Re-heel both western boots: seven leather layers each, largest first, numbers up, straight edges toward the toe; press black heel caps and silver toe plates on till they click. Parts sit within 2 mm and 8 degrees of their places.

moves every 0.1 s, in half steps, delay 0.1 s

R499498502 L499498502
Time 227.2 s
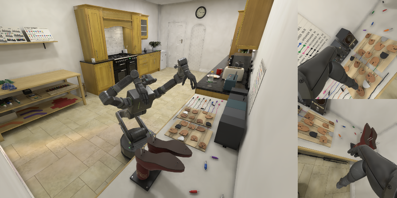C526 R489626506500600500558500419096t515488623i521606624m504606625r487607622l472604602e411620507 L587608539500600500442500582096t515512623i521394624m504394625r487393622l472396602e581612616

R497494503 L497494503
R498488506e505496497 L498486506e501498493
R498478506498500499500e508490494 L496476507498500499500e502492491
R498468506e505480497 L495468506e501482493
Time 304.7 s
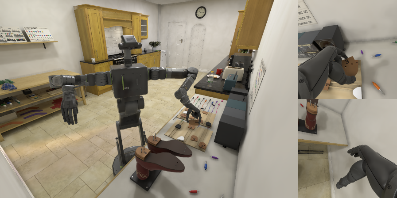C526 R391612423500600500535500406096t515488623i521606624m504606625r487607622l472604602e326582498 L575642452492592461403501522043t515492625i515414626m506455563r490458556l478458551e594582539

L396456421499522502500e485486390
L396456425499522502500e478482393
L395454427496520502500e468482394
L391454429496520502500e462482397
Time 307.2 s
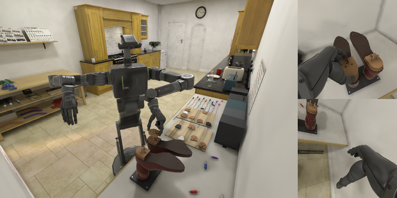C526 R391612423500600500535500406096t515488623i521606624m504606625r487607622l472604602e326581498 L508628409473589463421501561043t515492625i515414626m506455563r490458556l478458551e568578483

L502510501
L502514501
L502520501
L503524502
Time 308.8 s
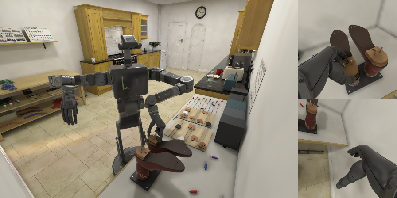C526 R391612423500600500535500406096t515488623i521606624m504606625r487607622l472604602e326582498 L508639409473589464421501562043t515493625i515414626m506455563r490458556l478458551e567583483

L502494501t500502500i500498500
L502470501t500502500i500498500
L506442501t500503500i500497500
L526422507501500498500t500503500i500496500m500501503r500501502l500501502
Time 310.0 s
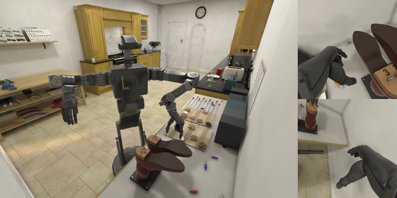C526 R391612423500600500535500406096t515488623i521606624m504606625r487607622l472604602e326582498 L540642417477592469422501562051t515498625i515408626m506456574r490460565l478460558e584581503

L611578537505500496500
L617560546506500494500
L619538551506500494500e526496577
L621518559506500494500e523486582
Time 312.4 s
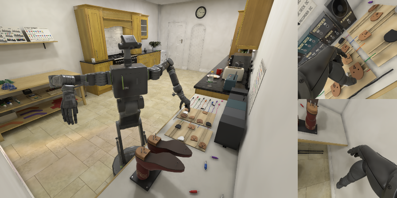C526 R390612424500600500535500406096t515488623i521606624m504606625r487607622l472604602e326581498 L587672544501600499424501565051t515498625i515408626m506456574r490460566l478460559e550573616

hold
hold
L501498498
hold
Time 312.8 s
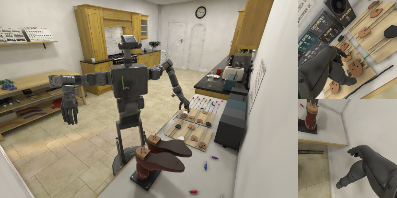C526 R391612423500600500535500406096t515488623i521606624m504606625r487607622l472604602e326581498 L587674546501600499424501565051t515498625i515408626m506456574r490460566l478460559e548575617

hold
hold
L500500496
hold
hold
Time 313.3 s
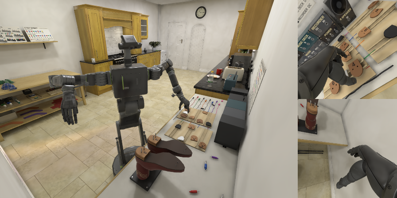C526 R391612424500600500535500406096t515488623i521606624m504606625r487607622l472604602e326581498 L587674545501600499424501565051t515498625i515408626m506456574r490460566l478460559e548575617

L499498497
hold
hold
L502520497
L505542496
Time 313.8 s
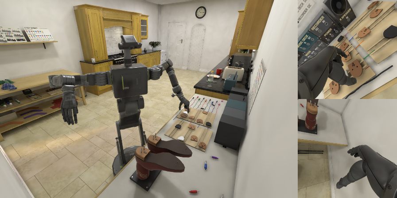C526 R391612424500600500535500406096t515488623i521606624m504606625r487607622l472604602e326581498 L587674545501600499424501565051t515498625i515408626m506456574r490460566l478460559e548576617

L505550496
L502544497
L501536498
L501526498
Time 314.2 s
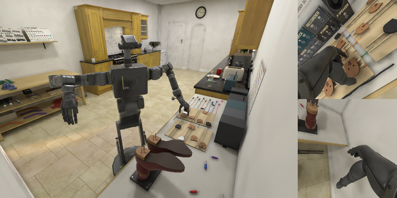C526 R391612424500600500535500406096t515488623i521606624m504606625r487607622l472604602e326581498 L587684545501600499424501565051t515498625i515408626m506456574r490460566l478460559e549585617

hold
L499502497
hold
hold
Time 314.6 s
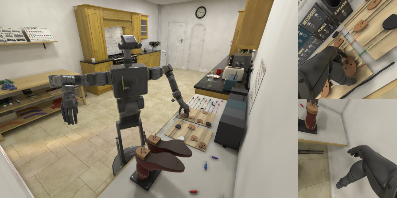C526 R391612423500600500535500406096t515488623i521606624m504606625r487607622l472604602e326581498 L587687545501600499424501565051t515498625i515408626m506456574r490460566l478460559e549588617

hold
Lt500496500i500505500
Lt500490500i500510500
Lt500489500i500511500
Lt500490500i500509500
Lt500499500i500502500
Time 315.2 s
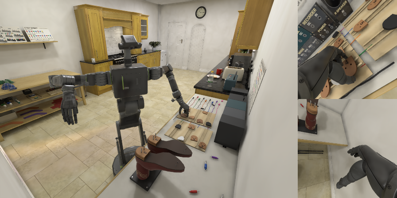C526 R391612423500600500535500406096t515488623i521606624m504606625r487607622l472604602e326581498 L587687545501600499424501565040t515491625i515416626m506456574r490460566l478460559e549588617

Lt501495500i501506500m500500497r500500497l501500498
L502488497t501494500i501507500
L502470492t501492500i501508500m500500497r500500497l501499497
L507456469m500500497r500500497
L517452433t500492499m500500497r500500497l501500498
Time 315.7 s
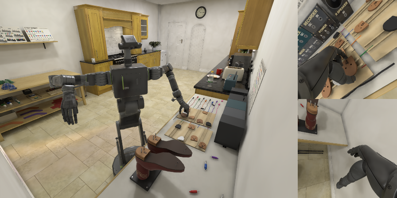C526 R391612424500600500535500406096t515488623i521606624m504606625r487607622l472604602e326581498 L587684544501600499424501565040t515491625i515416626m506456571r490460563l479460557e549586617

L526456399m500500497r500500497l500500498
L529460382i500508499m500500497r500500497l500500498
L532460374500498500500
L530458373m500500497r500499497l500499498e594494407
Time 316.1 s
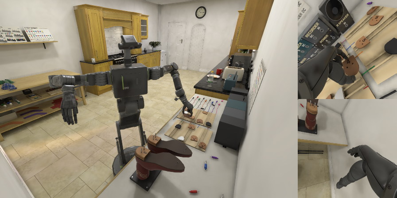C526 R391612423500600500535500406096t515488623i521606624m504606625r487607622l472604602e326581498 L593674523501600500424501565035t515488624i515420625m506456567r490460559l479460554e569584603

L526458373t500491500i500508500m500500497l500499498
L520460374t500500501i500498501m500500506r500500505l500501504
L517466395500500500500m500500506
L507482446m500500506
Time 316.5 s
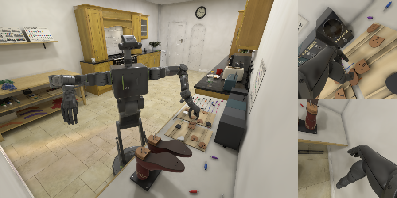C526 R391612423500600500535500406096t515488623i521606624m504606625r487607622l472604602e326581498 L598667500501600499424501565024t515481624i515427625m506456565r490460558l478459553e583583586

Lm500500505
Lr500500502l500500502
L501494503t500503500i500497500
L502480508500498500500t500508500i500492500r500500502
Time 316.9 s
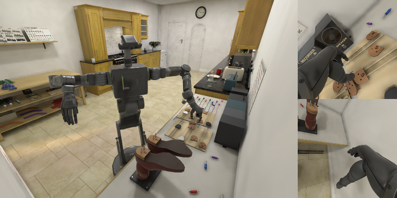C526 R391612423500600500535500406096t515488623i521606624m504606625r487607622l472604602e326581498 L598665493501600500424501565030t515484625i515422626m506456574r490460564l478460558e586583580

L504478524499494497500t500513500i500488500
L506508553498488496500
L508540575495484492500
L509556578495482492500e482486529
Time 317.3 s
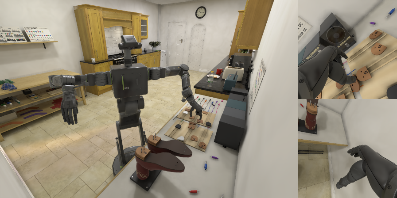C526 R391612423500600500535500406096t515488623i521606624m504606625r487607622l472604602e326581498 L599663499502600499421503561046t515495625i515411626m506456575r490460566l478460559e582583587

L506554567494486494500e496476507
L505548543498490496500e507480488
L503536518e511492481
L501520505500498500500e507498488
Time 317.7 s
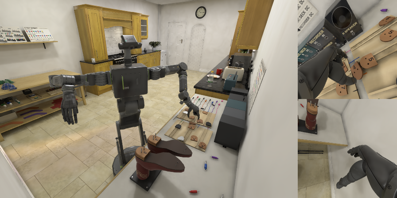C526 R391612424500600500535499406096t515488623i521606624m504606625r487607622l472604602e326581498 L601674513507600495415508552049t515498625i515410626m506456575r490460566l478460559e580579590

hold
hold
hold
L502520497
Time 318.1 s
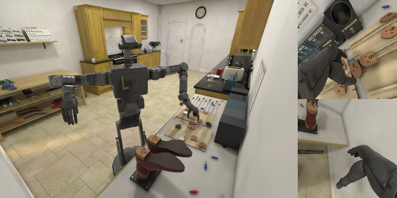C526 R391612423500600500535500406096t515488623i521606624m504606625r487607622l472604602e326581498 L601676514507600495415509552049t515498625i515410626m506456575r490460566l478460559e581579588

L503540495502500501500e527504460
L503546495e530504450
L500542496e525506455
L499532497e519508465
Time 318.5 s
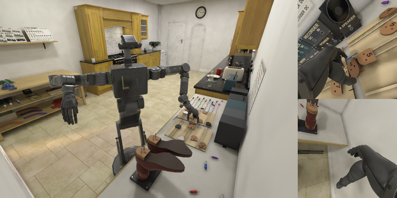C526 R391612423500600500535500406096t515488623i521606624m504606625r487607622l472604602e326581498 L601683513507600496415508552049t515498625i515410626m506456575r490460566l478460559e585580581

L498522499e512504477
L500510500
Lt500499500
hold
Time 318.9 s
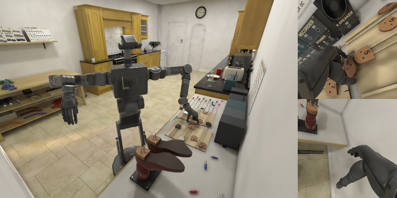C526 R391612424500600500535500406096t515488623i521606624m504606625r487607622l472604602e326581498 L601687513506600496415508552049t515498625i515410626m506456575r490460566l478460559e588581576

hold
hold
L500510500t500495500i500504500
L500514500t500490500i500509500
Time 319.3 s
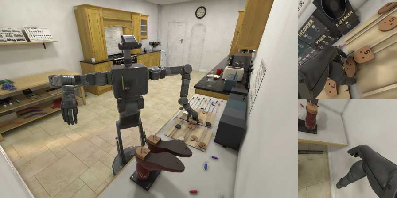C526 R391612423500600500535500406096t515488623i521606624m504606625r487607622l472604602e326581498 L601687513506600496415507552049t515498625i515410626m506456575r490460566l478460559e588581576

Lt501488500i500510500
L503514502t501498501i500499500
Lt502491500i500503499m500500498r500500499l501500499
Lt502488500i501506499m500500497r500500497l501500497
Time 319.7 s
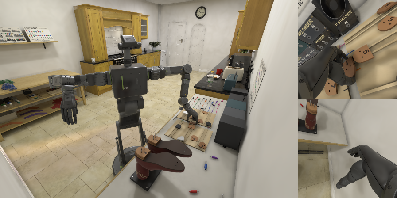C526 R390612424501600500535499406096t515488623i521606624m504606625r487607622l472604602e326581498 L600688513505600496415506552043t514495624i515418626m506456575r490460566l478460559e588581576

Lm500500497
L504508500t502486500i500507500m500500497r500500497
L504490498t502486500m500500497r500500497l500500498
L499468486500500493500m500500497l500500498
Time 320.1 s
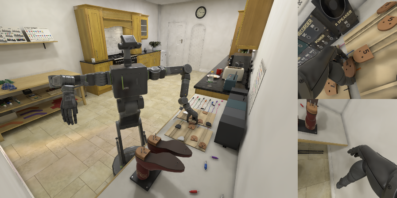C526 R390612423500600500535500406096t515488623i521606624m504606625r487607622l472604602e326581498 L600688513504600497415506552042t514495624i516420625m506456571r490460563l479460556e588581576

L484446453501502494500t500489500i500509499m500500497r500500497l500499498
L466436421506502494500t500490500i501509499m500500497r500500497l500499498
L453434396508502495500m500500497l500499498
L447434386509504496500
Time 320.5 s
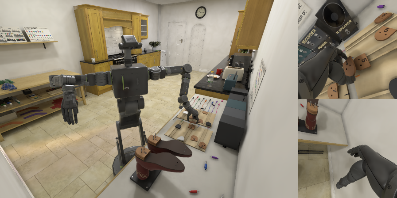C526 R391612424500600500535500406096t515488623i521606624m504606625r487607622l472604602e326581498 L598679505508600498415508552040t514492624i515418625m506456567r491460559l479460554e588580575

L447436383509504496500t500490500m500500497r499499498l500499498
L445438387509502496500
L441436389509502496500
L437436392509504496500m500499499r500498499
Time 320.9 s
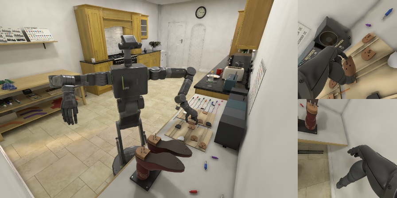C526 R391612423500600500535500406096t515488623i521606624m504606625r487607622l472604602e326581498 L586665481511599504417507555040t514492624i515418625m506456564r490459557l478458552e593585556

L433434394509504496500
L429434398509502496500
L425434400510502495500e473482360
L421434403510504495500e460472361
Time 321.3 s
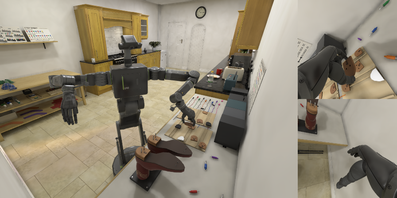C526 R391612423500600500535500406096t515488623i521606624m504606625r487607622l472604602e326581498 L572652460514598511418505557040t514492624i515418625m506455563r490458556l478458551e593585529

L418434408508504495500
L411434411508502495500
L407436418509502496500e426456383
L404436423509504496500e415416394
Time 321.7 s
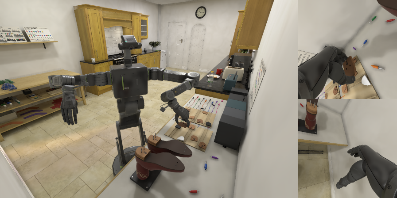C526 R391612423500600500535500406096t515488623i521606624m504606625r487607622l472604602e326581498 L555638440518597517419505559040t514492624i515418625m506455563r490458556l478458551e583580501

L401436424509504496500e399402404
L399444427509502496500e391436413
L391462429508502498500e386476419
L388486430508504498500e380498427
